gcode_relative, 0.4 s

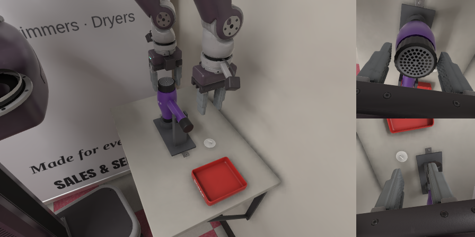R 473 -296 256, -1 0 -100, -98 19 1, 40. L 475 -85 209, 0 0 -100, 98 -22 0, 72. Base. Camera 149 -587 631, 43 57 -70, 80 -60 0

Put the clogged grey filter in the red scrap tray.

T2 G91 G1 X-0.3 Y-0.3 Z0.3 A0.0 B0.2 C-12.4 S18.0
